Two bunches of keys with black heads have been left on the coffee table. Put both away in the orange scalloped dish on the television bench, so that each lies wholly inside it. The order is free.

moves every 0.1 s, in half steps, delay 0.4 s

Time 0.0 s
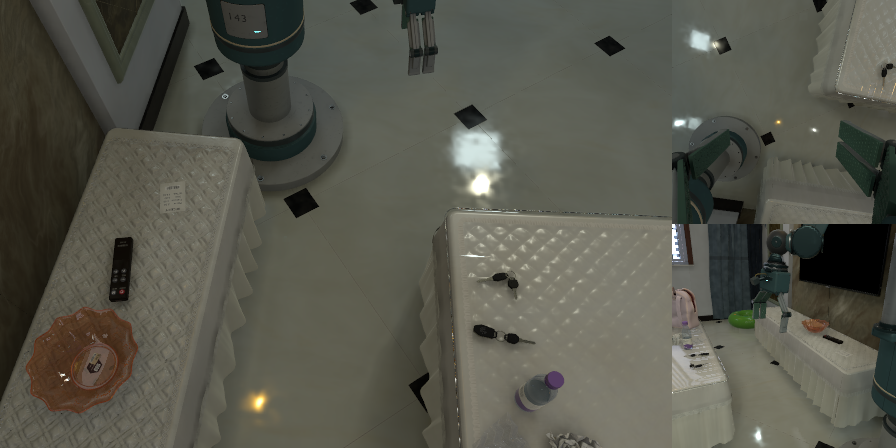C560 R548739509508599494513492401164e477538562

hold
R504504488500502500500
R508510471500504500500
R514520447499506497500
R518526426497508496500
R523532413496508495500
R524532406492508494500
R526534403491508491500
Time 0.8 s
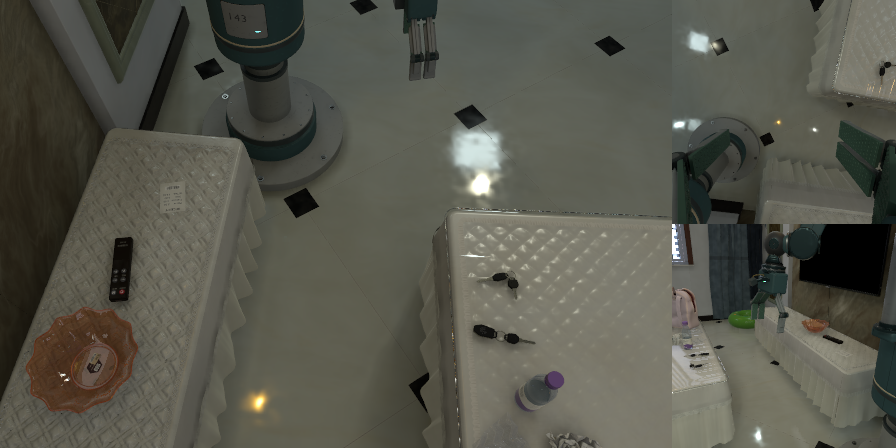C560 R549740504509599493511493401164e479539560

R525534405488508489460
R526534403487508486460
R525532405487506486460
R525534405487506486460
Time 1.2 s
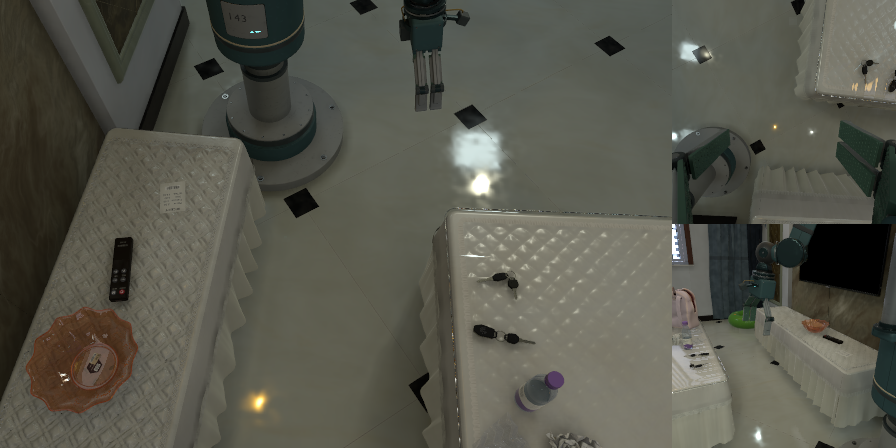C560 R554748485513599490505490401164e487546547

R525532405486508484460
R525534405487508482460
R525534405487508482463
R525534405487508482500
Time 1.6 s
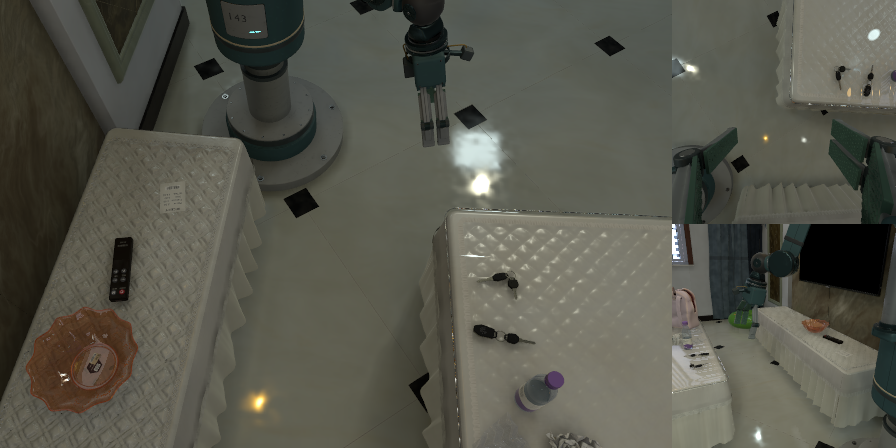C560 R560755463522596483498483402136e493554533

R526534406489508483500
R526536406491506482500
R525538405491506482500
R525538405493508483500
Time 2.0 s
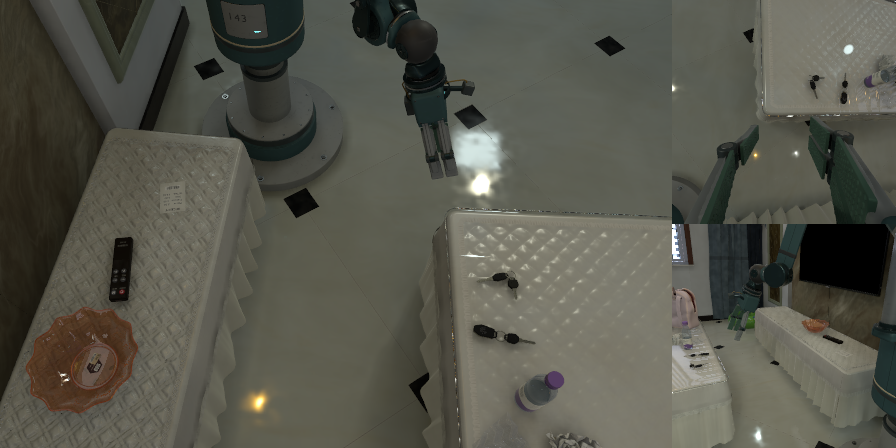C560 R565763442533591473490475404085e497564518

R526538406495508484500
R524538406496506487500
R524540406497504489500
R525542407499504493500
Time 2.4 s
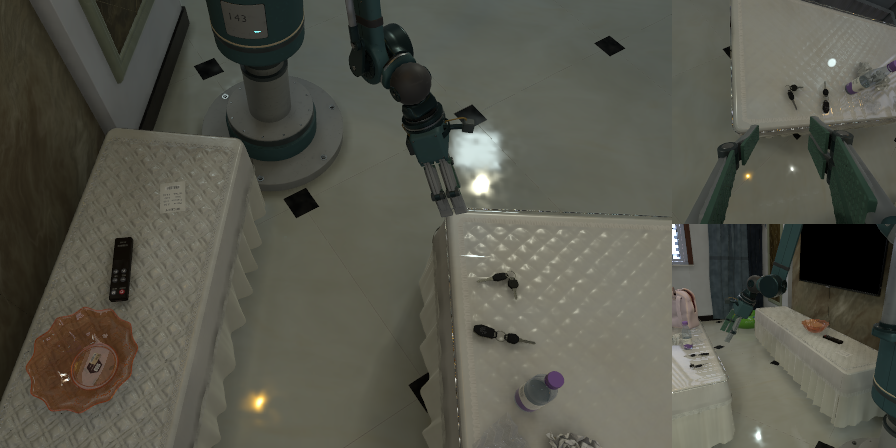C560 R571772420543584467482472406085e499576503

R525542407498504495500
R525542409498504495500
R523542408498504495500
R523542413
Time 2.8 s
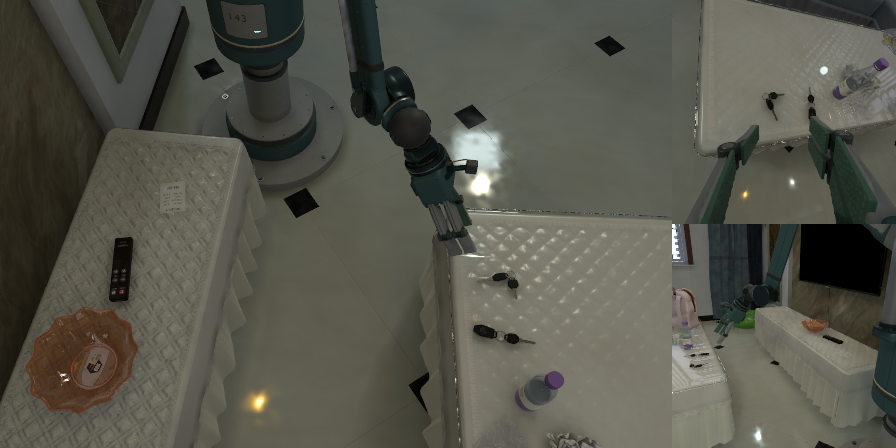C560 R576781400549580465476473407085e501590490

R523542417499504497500
R519534433
R513524453496502498500
R507512474496502498500
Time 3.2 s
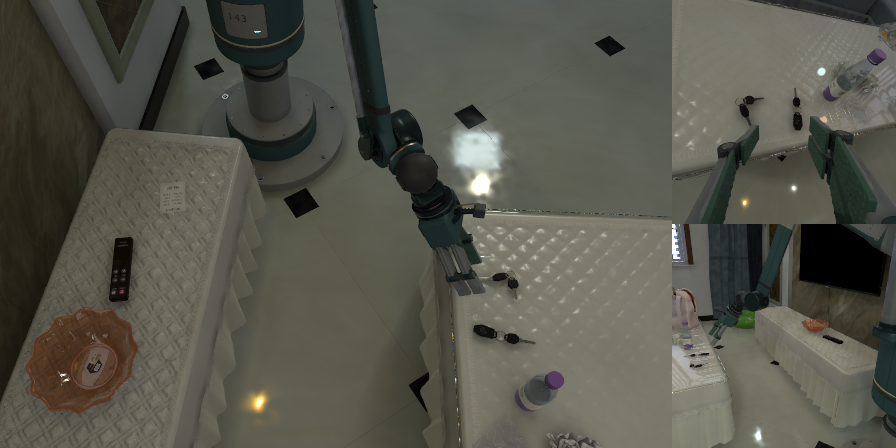C560 R581790379551579464473475407085e502605480

hold
hold
hold
R503502499498500499465
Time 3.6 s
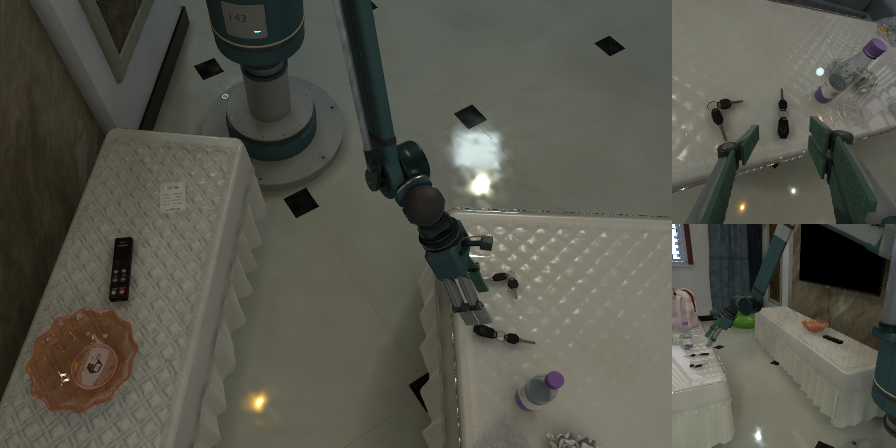C560 R585797366551578464472475407085e503617473

R510510494
R518522487500498500500
R530534477499498502500
R536544474497496501500
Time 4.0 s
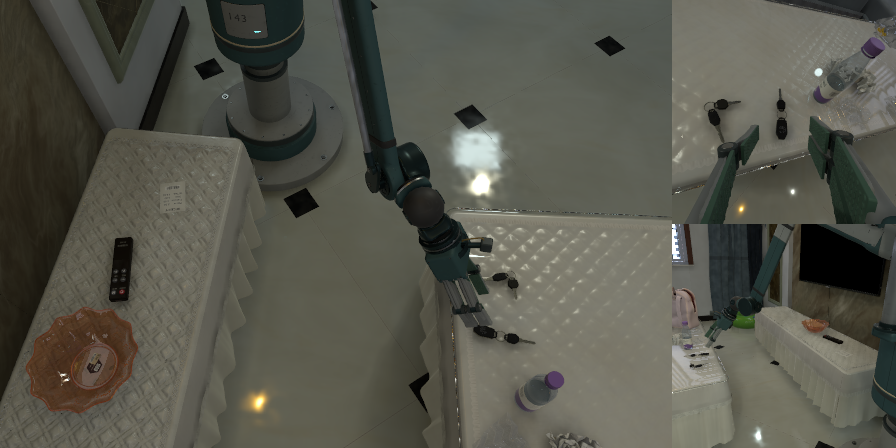C560 R585797366551578463471475408085e503618473

R533550476
R522550484
R513542493
R505532498
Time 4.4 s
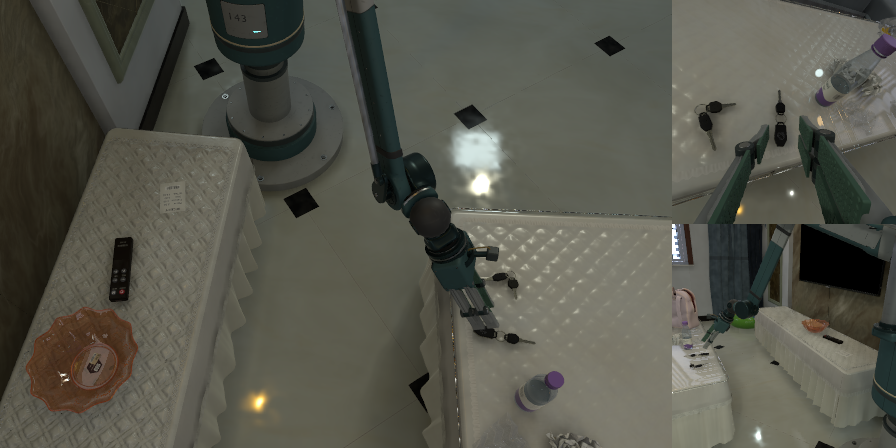C560 R590803362551578463473474407050e505624471

R502526501
R500520500500498500483
R500512500
R499510497501500503460
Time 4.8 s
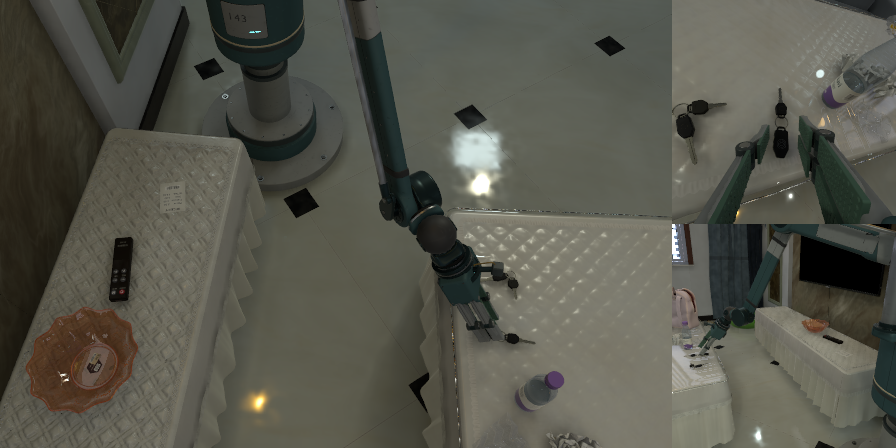C560 R594813359552577463474474407050e508636468

R499510497499500502460
R499510497499500502460
R499510497499500502460
R501506498499500502490
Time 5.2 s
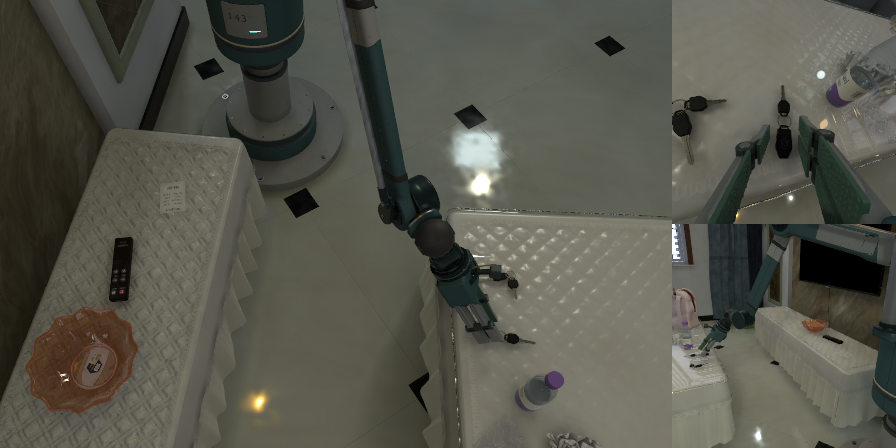C560 R594816359553577464474474407049e509639467

R501506498499500502490
R501506498499500502490
hold
hold
hold
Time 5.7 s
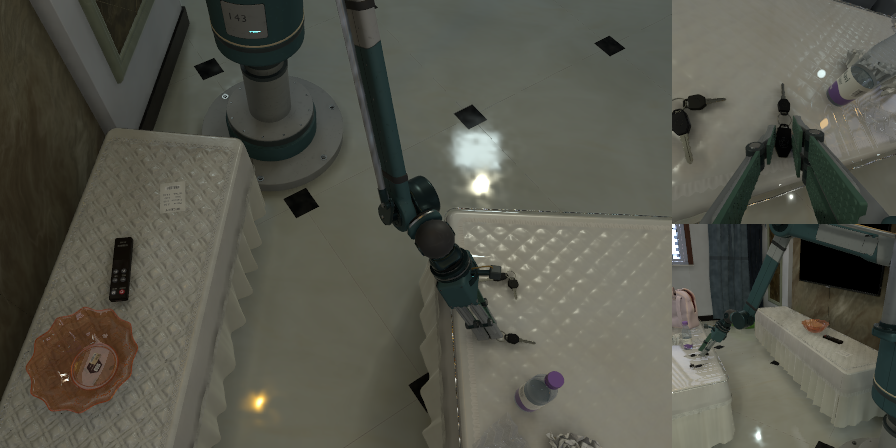C560 R594817359552577464474474407028e509640467

hold
R501492498
R501476498
R502456501
R499444502
R496426500
R492416498499502497500
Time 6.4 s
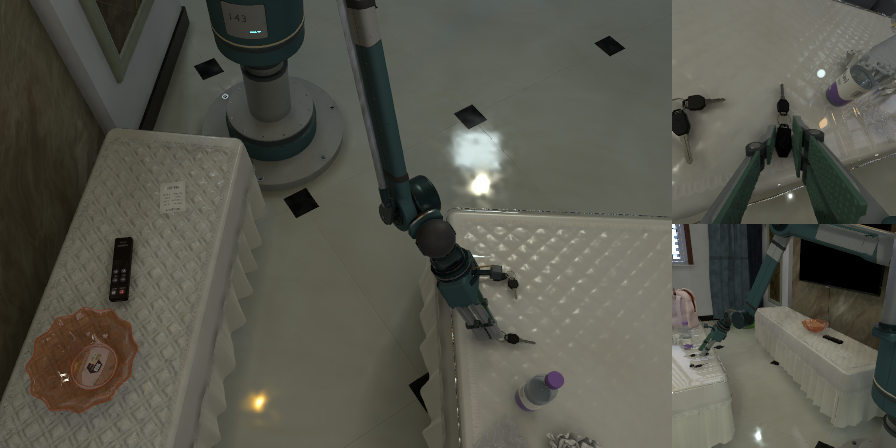C560 R594815359552578464475473407028e509639467

R489416499
R488424498
R488440498
R489462499
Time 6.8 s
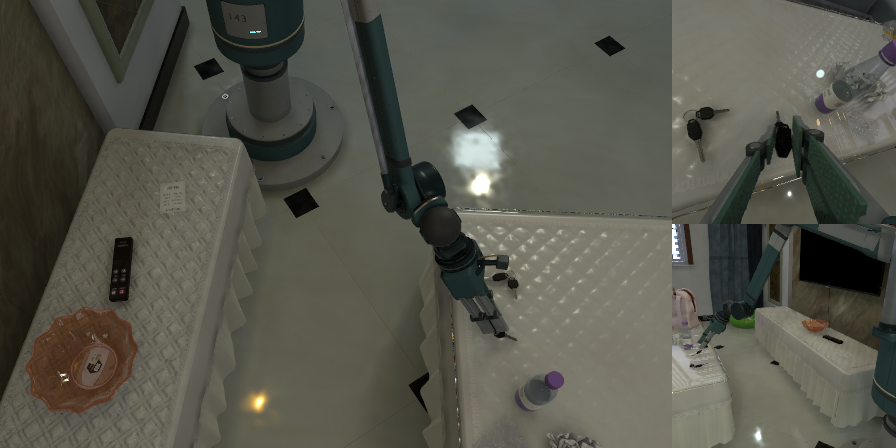C560 R594801359551578464474474407028e507628470

R494484499498502499500
hold
hold
hold
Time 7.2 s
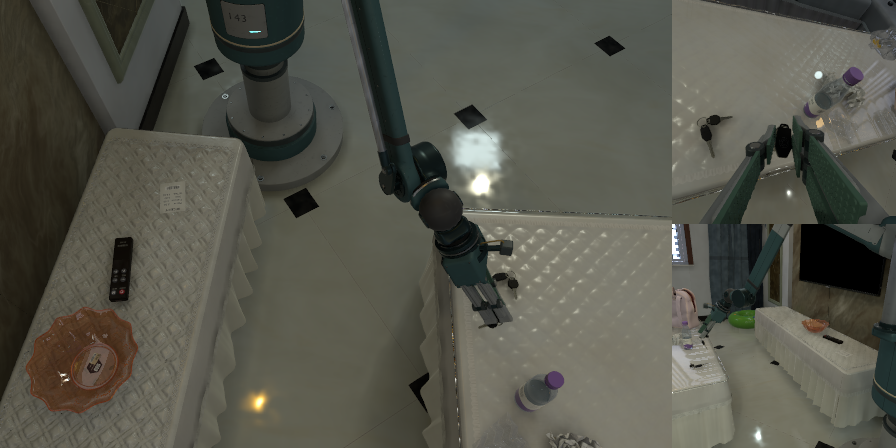C560 R591786358551578464474474407028e503615475

hold
hold
hold
hold
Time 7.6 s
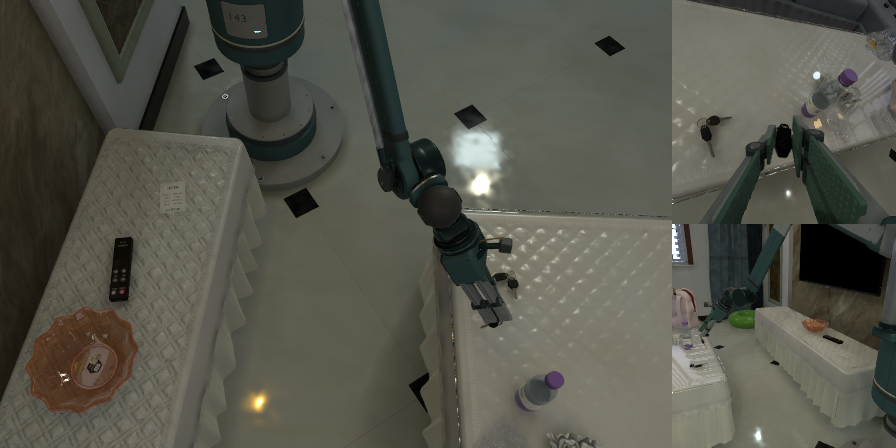C560 R590785358551577462473473408028e502613475

R479494496502502501500
R456490493502504501500
R431484489501508498500
R413480486500510500500
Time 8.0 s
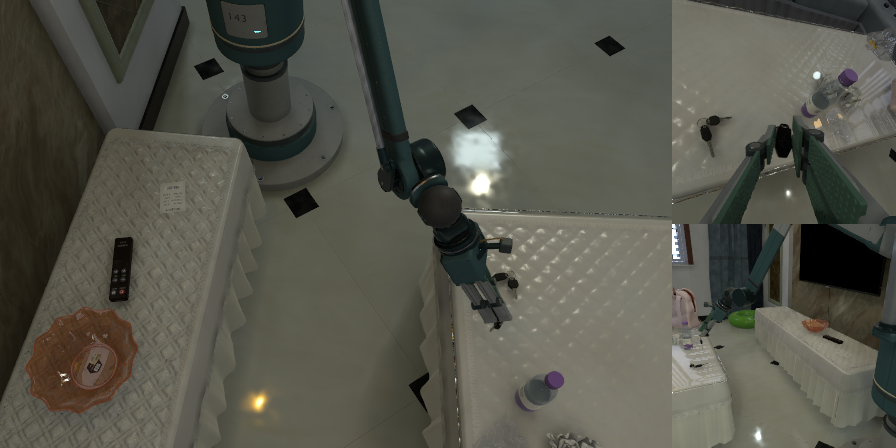C560 R590785358551577463473473408028e502613475

R400474484502512501500
R398476483504514502500
R396476484501514503500
R396478484501514503500
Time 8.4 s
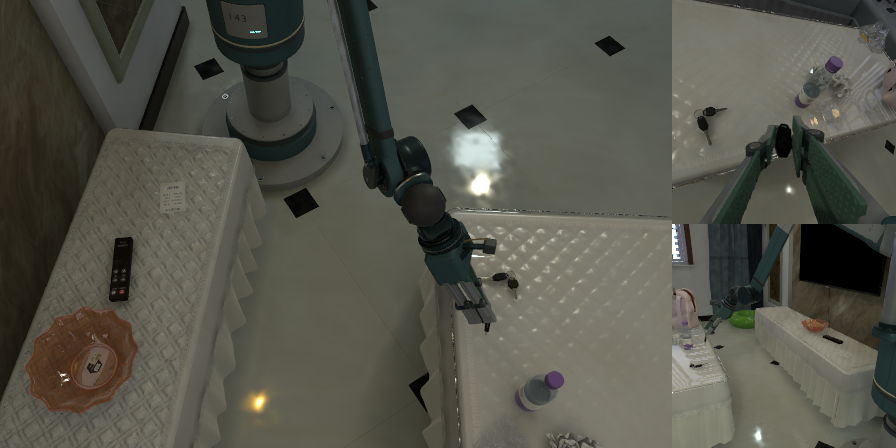C560 R579782357550577461468474409028e498609475

R396478484502516501500
R396482482504516502500
R396482482501516503500
R394482483501518503500
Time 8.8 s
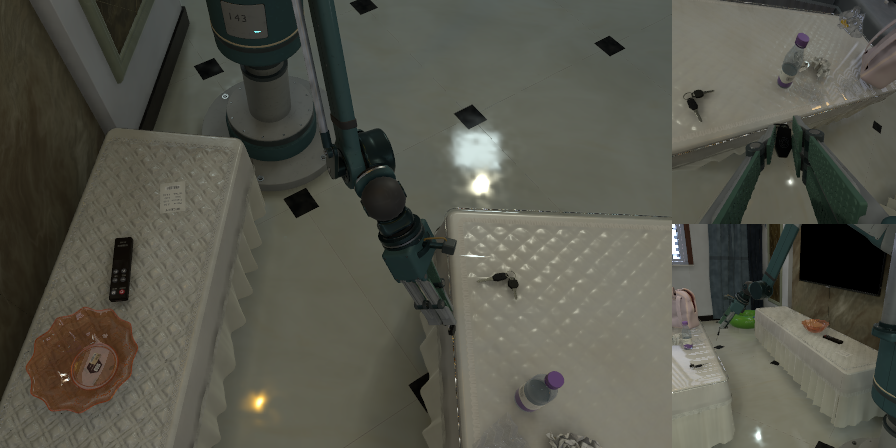C560 R556777353546578457460475412028e487602475

R394482483502518501500
R396484484502518501500
R394486483502518501500
R394488483501518503500
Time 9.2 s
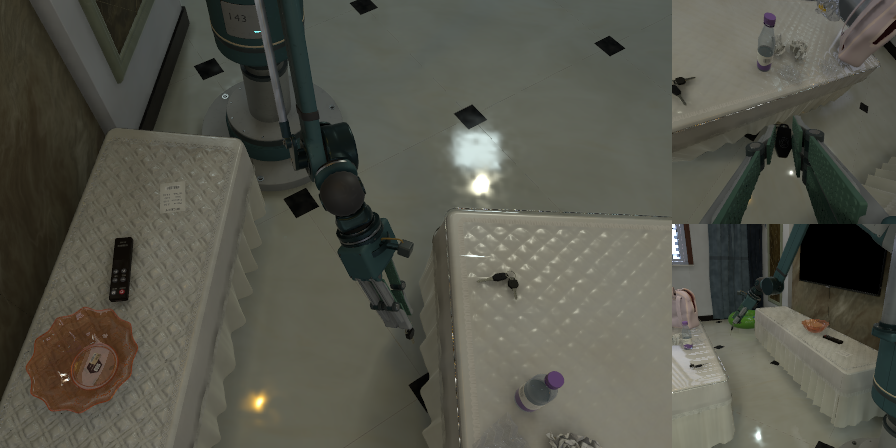C560 R532773350541578453450476417028e475595475

R395488482502518501500
R396488482500518500500
R394490483500518500500
R394492483499518502500
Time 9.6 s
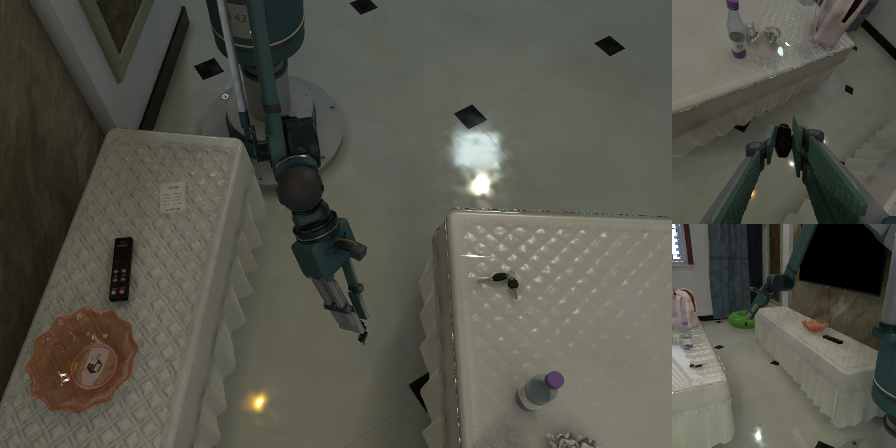C560 R509769346535579449439477424028e464591475

R394494483501518503500
R394494483502520501500
R394494483500520500500
R396496482499518502500
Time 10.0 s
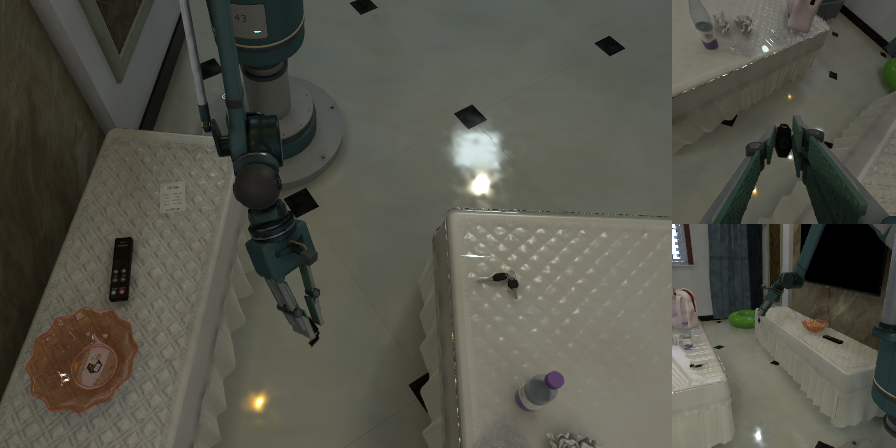C560 R485767343529579445430479432028e453588475

R395498482499518502500
R394498483500518500500
R393498485500518500500
R394500483499518502500
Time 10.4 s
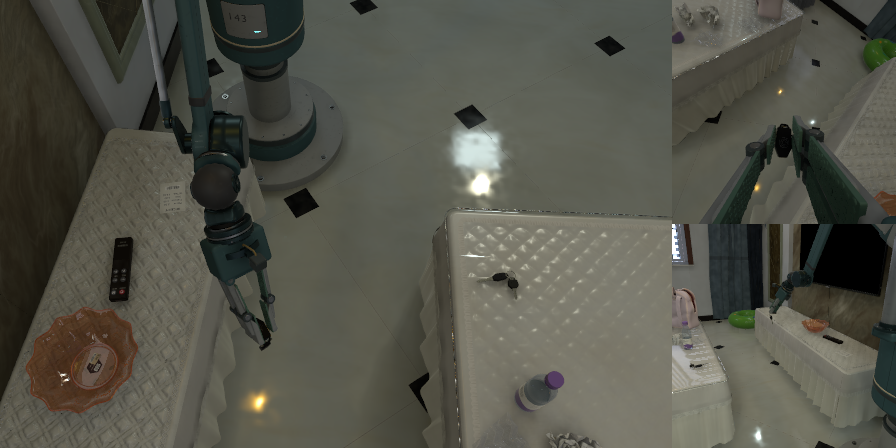C560 R461765339522579442421480442028e443587475

R394500483499518502500
R394500483499518502500
R394500483497516501500
R394502483497516501500
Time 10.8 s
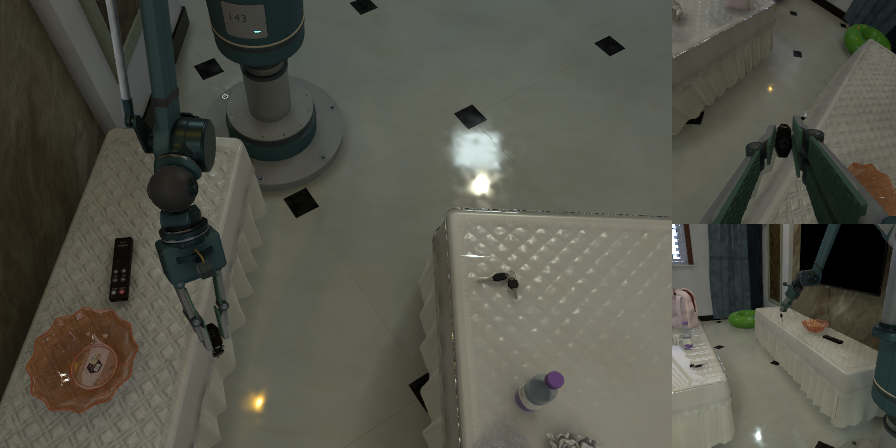C560 R437765336515579440414480452028e432587475

R394502483499516502500
R396502482499516502500
R396510484499516502500
R396520487497516501500
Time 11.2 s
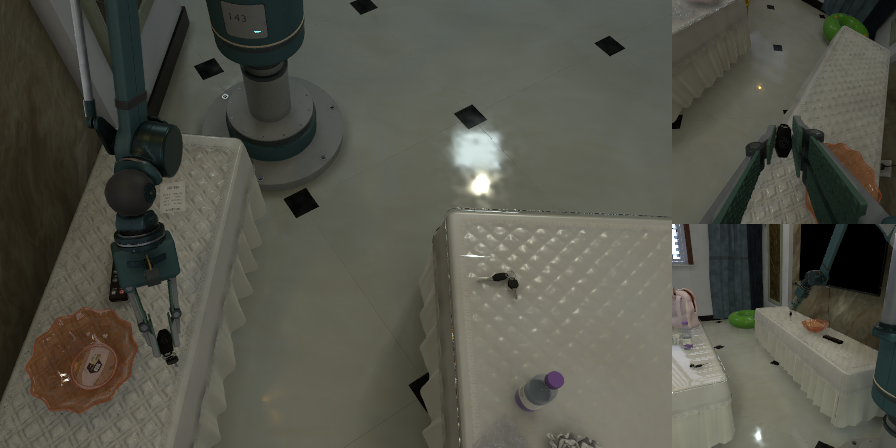C560 R413765332508578438409481463028e422589474

R404538489497514501500
R414558492499510502500
R432580496501508503500
R448592505501506503500
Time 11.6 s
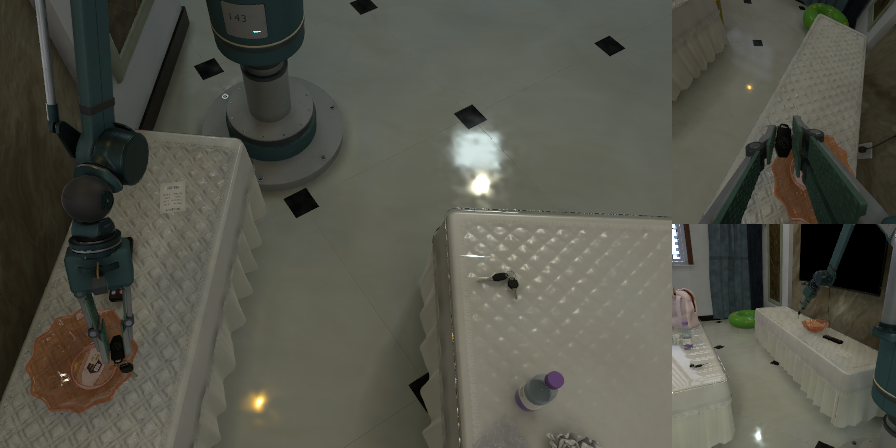C560 R390767329502578438405481474028e412592474

R457596514501506503500
R459592519502506501500
R461582523503506499500
R465570529504506500500
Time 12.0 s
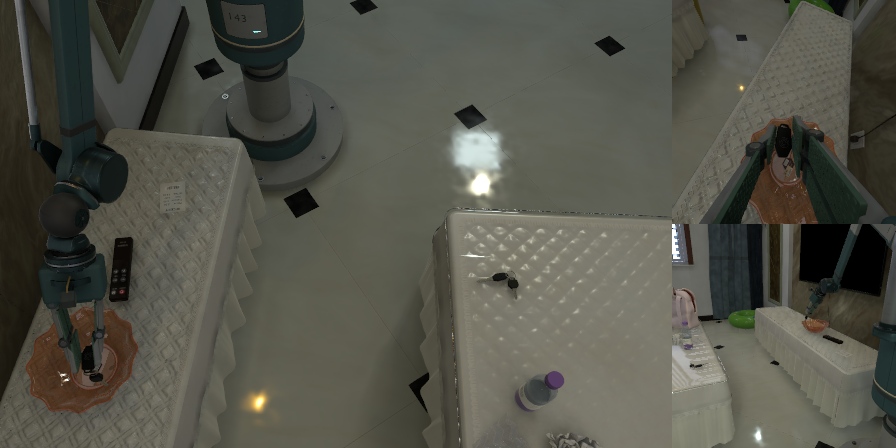C560 R373781328498577437404481480028e402603469

R471554526
R478542520504502500500
R482534518504504500500
R484530519
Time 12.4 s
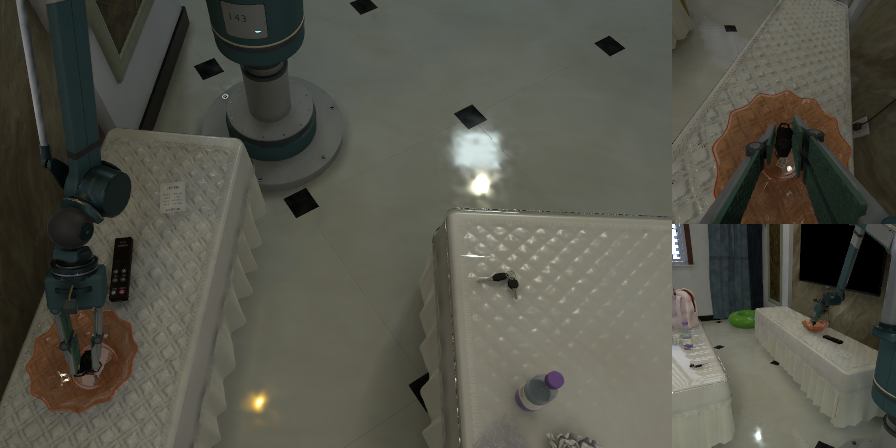C560 R363801332495576436403480485028e395619463

R483528516503502499500
R485524512503502499500
R492512507
hold
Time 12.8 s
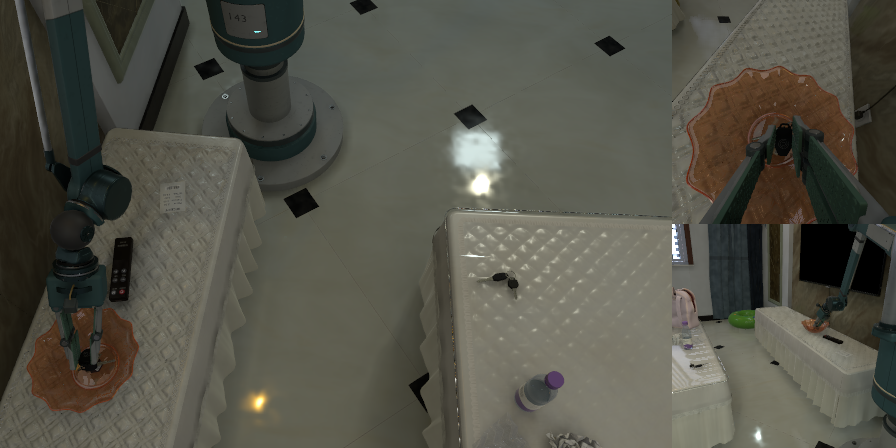C560 R358810337493577437403480487027e391626461

R500512500
hold
R500512500500500500519
hold
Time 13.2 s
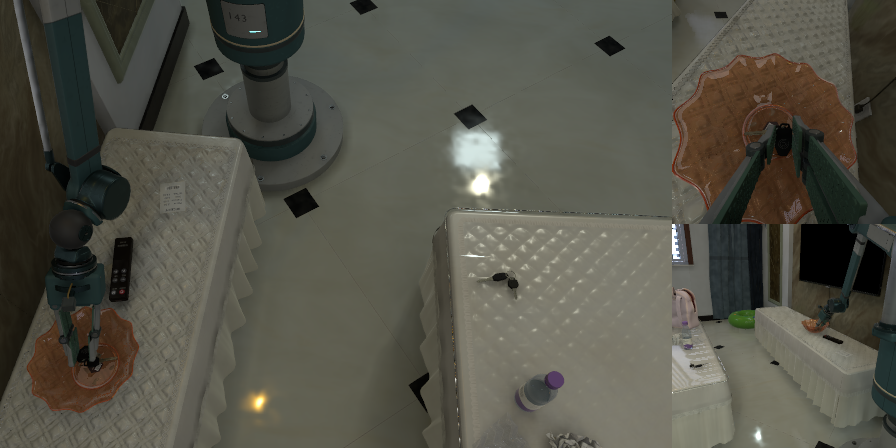C560 R356812339493578438403481488027e389628461

hold
hold
hold
hold
hold
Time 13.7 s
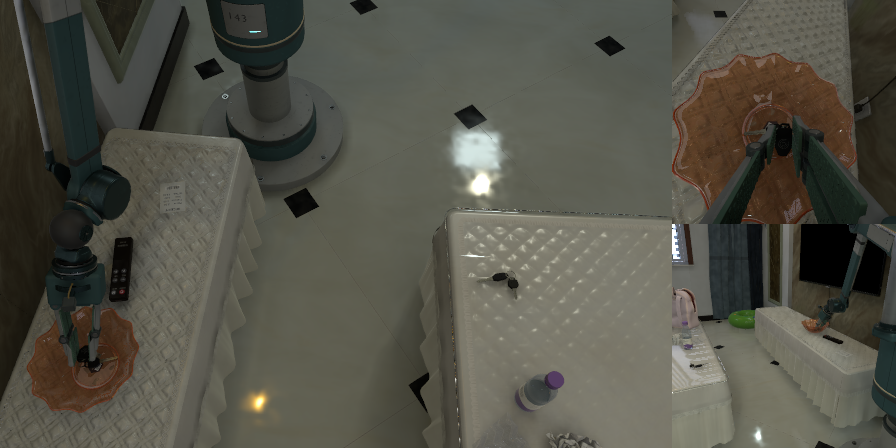C560 R356812340492578438403480488027e389628461

hold
hold
hold
R501480503
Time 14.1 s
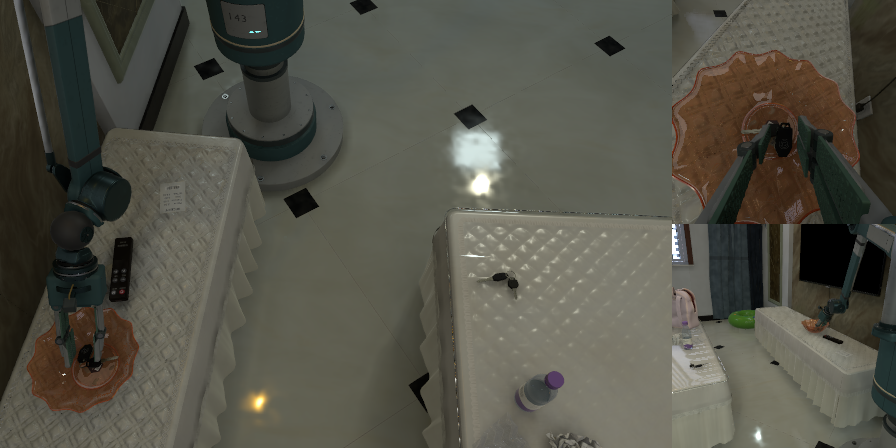C560 R356814340492578438403481488047e389629460

R501454507
R501426512
R501410512
R504396513
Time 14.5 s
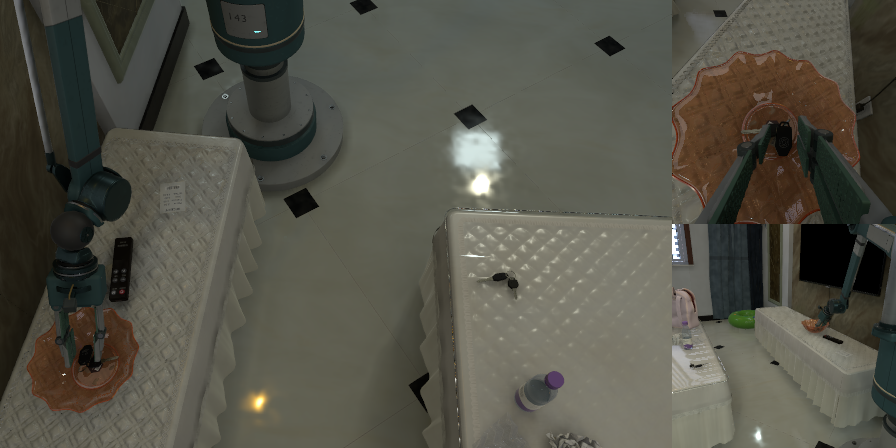C560 R356814339492578438403481488047e389629460

R510396516500498500500
R526400520500496500500
R545412521499492502500
R571436523499490502500
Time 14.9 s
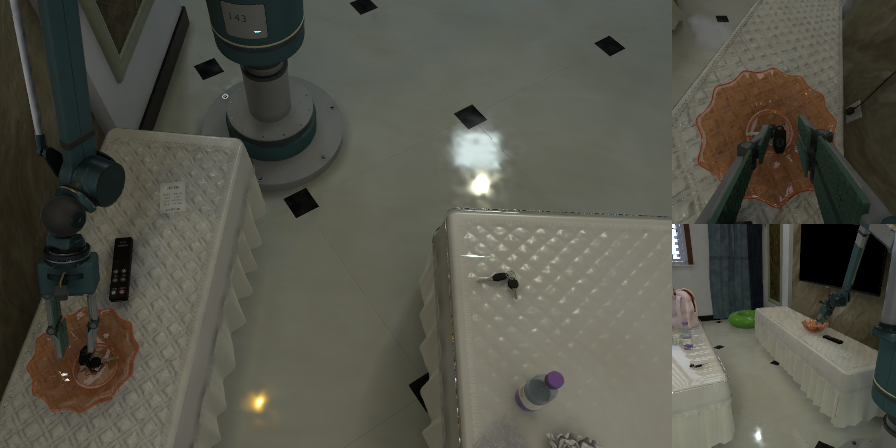C560 R356799342492578438403481488047e391615466

R591460525500486500500
R603482524500484500500
R607494524500484500500
R610502523501482498500
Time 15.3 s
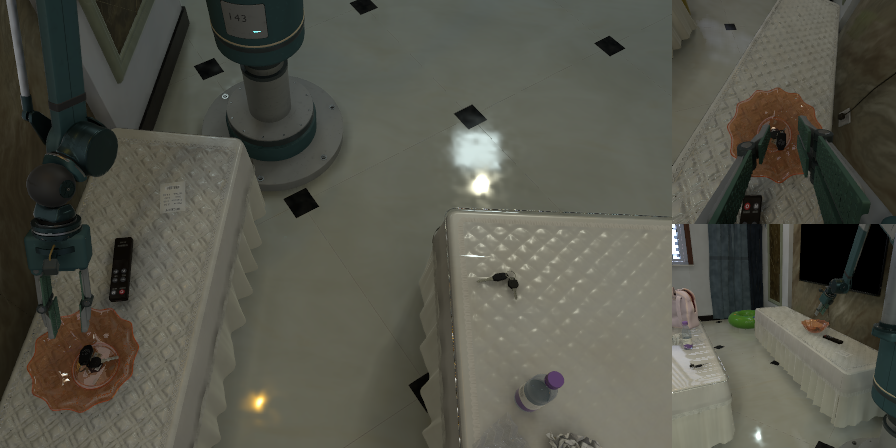C560 R362777346494579439403481484047e396596476

R608502522501480498500
R608502522501480498500
R608502522503480499500
R608504522503478499500
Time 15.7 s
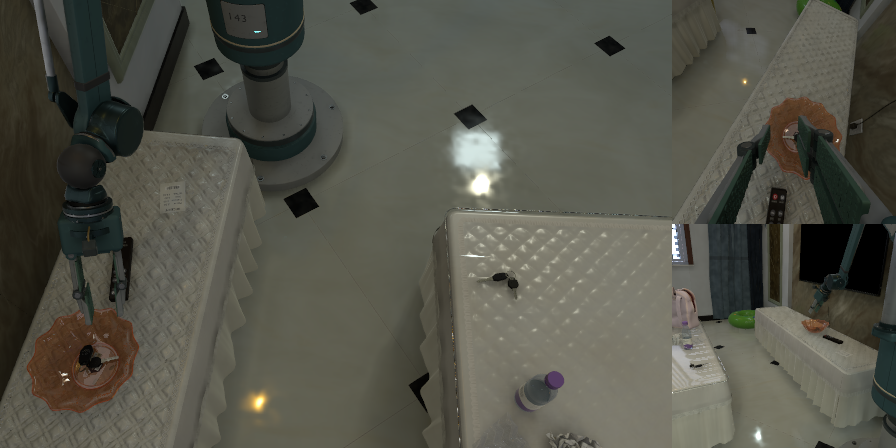C560 R384771351499579439406479474047e406588479

R608502522501478498500
R608502522501478498500
R609502525503478499500
R609502525503476499500
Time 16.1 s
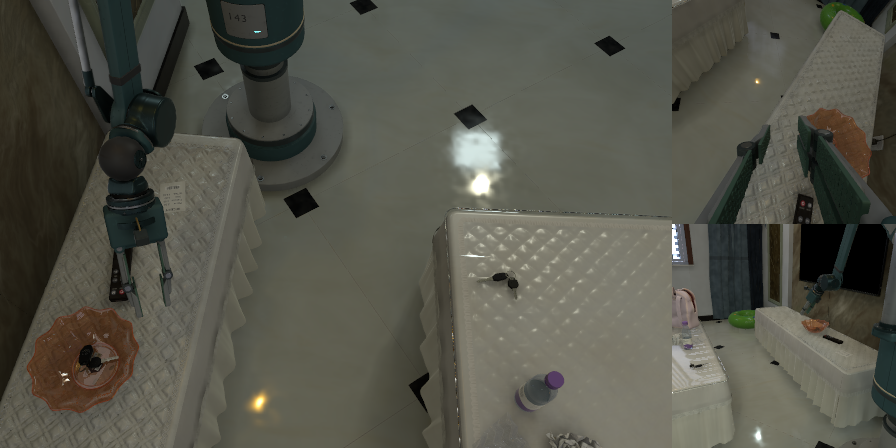C560 R407771356507580440410479462047e416585479

R610502523502476496500
R608504522502476496500
R608502522501476498500
R610502523500476500500
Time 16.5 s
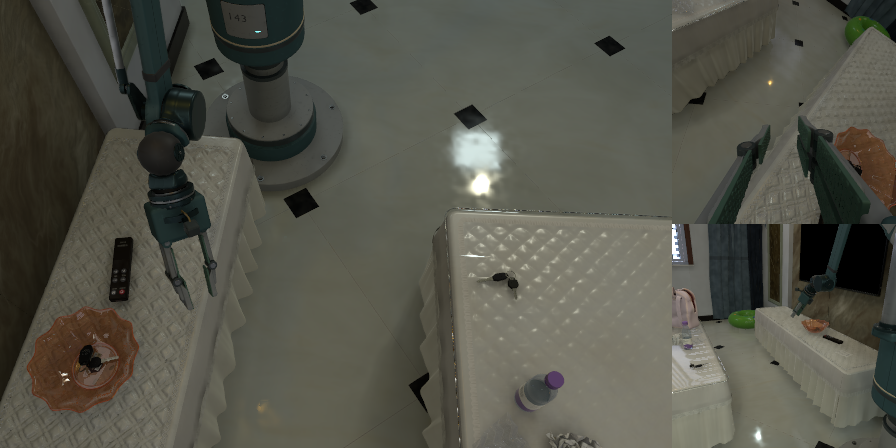C560 R431772361515580442417478448047e427583479

R610502523501474498500
R607504524501474498500
R607504524501476498539
R610506523500476500500
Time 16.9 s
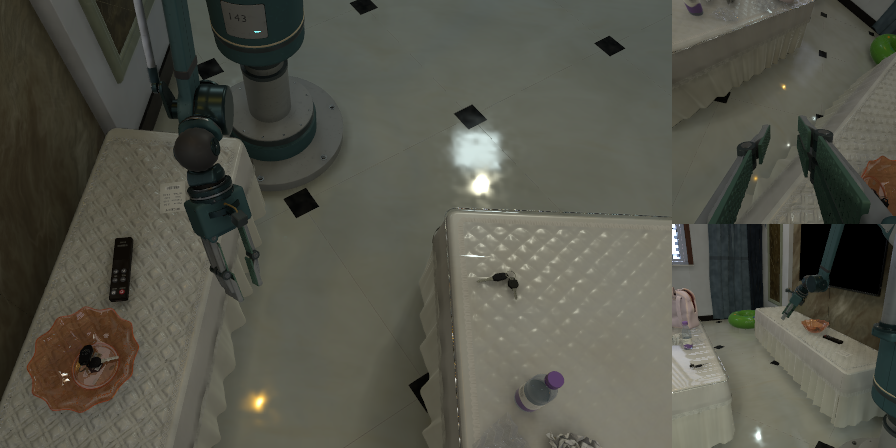C560 R455772367524580446427478435047e437582479

R608508522502474501500
R610510523502472501500
R607510524504472502500
R607510524503474504500
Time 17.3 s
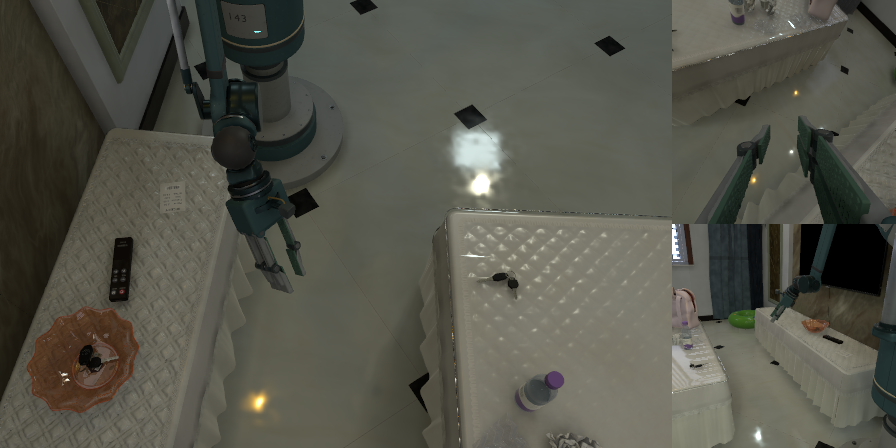C560 R479772372533581451440477423047e448582479

R607512524503474504500
R607514524503474504500
R607516524502474505500
R607518524500474504500
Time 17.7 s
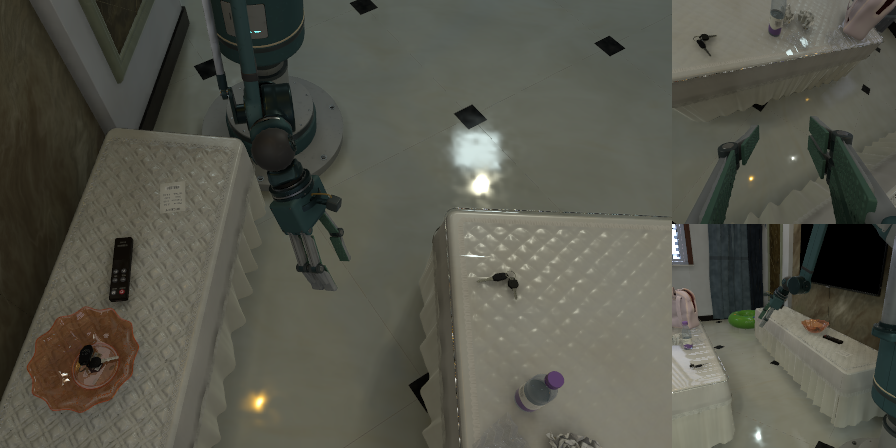C560 R503774377539582459456477413086e459583480

R605520523501474503500
R605520523501476503500
R605520523501478503500
R603522522501478503500
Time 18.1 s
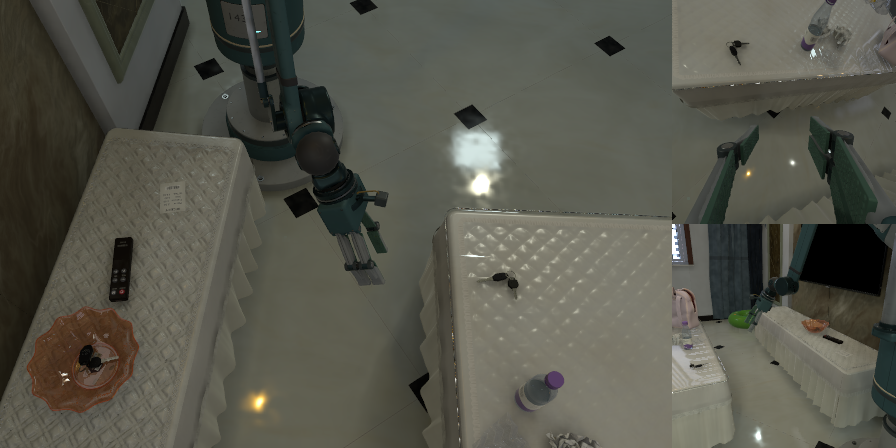C560 R526777382541585467475476406086e472586481

R603524522499478502500
R603526522500480500500
R603528522501482498500
R601530523499482497500
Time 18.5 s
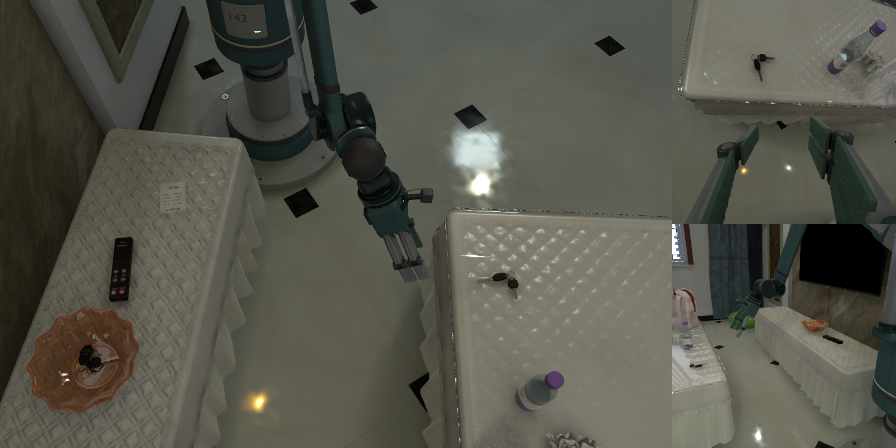C560 R550781387543587475493476403086e485591482

R601530523499482497500
R597528521499484497500
R589528519499488497500
R569522515499492497500
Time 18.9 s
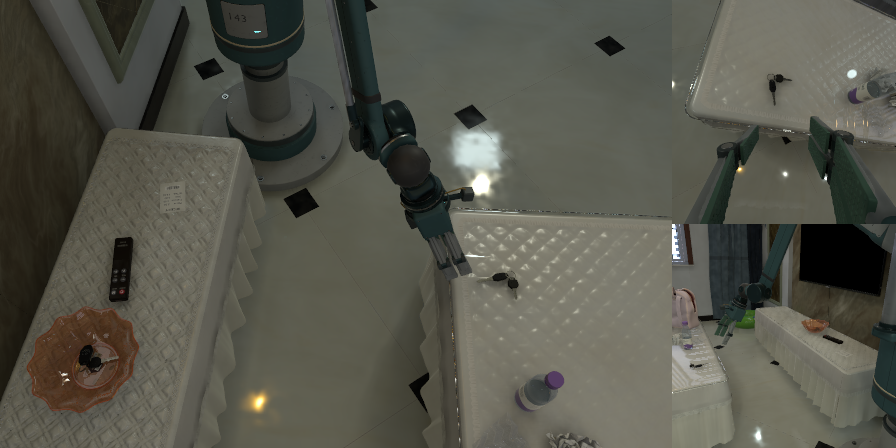C560 R573787392544588482508476403086e498598482

R545514510
R521506504499498497500
R506504501
hold
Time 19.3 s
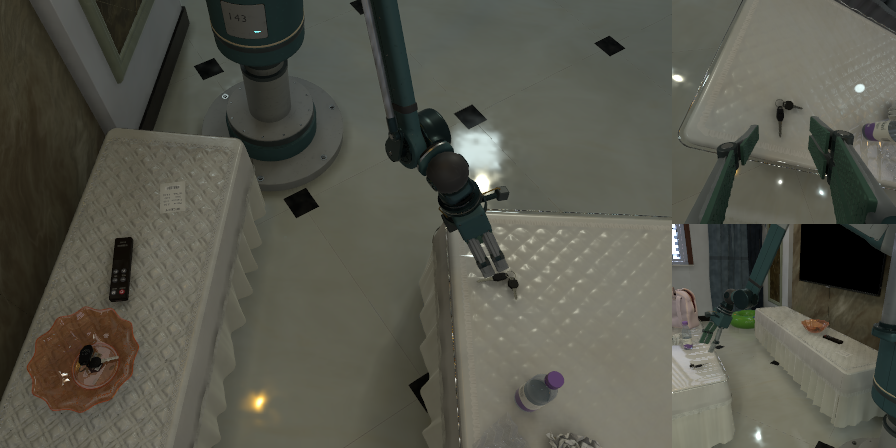C560 R594793397546588487519475405086e509607483

R500500500501500498500
hold
R501502498500500500460
R508514497500500500460
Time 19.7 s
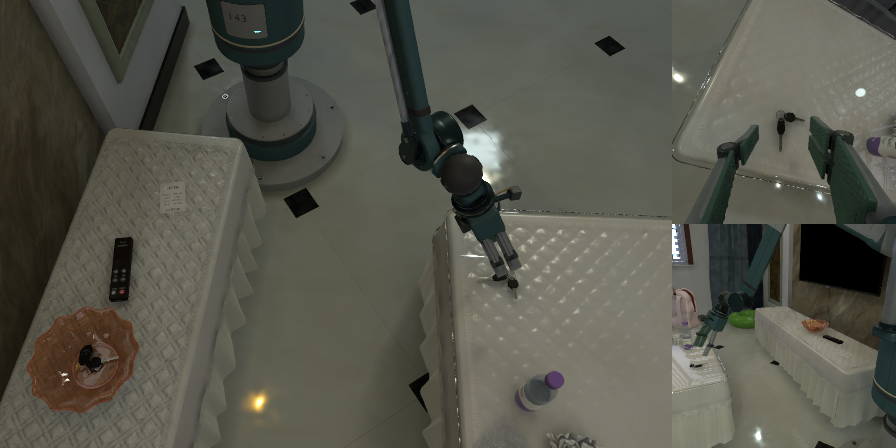C560 R600795398547587487521475406086e513609484

R516526495500500500460
R526542493
R531554492
R529560492500500500461
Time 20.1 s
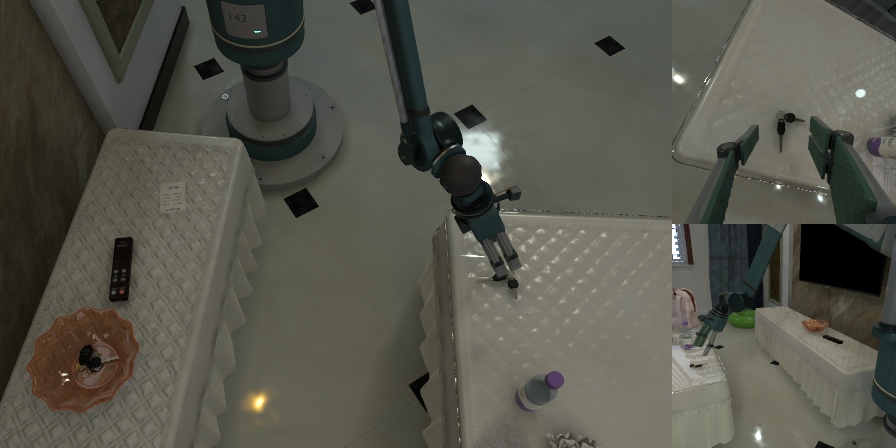C560 R601795398547587487521475406086e512610483

R520554497
R510544498
R503532499
R498526499
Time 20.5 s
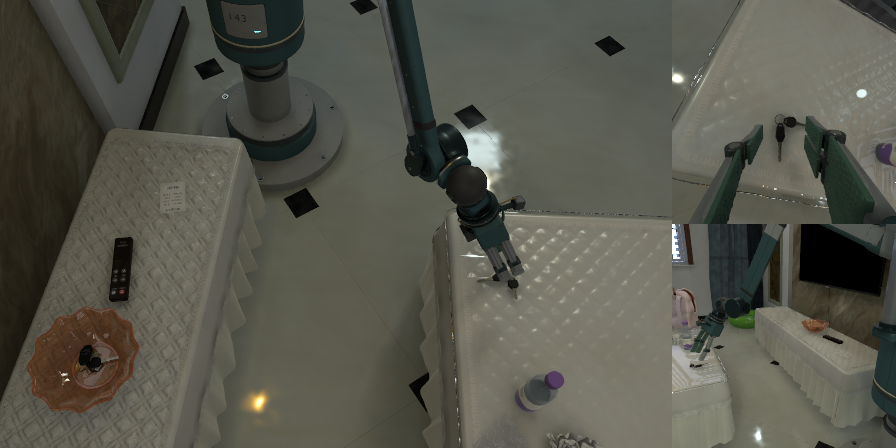C560 R606804396547587488521475405061e516619481

R498520499500500500483
R500512500
R500506500
R501506498499500502476
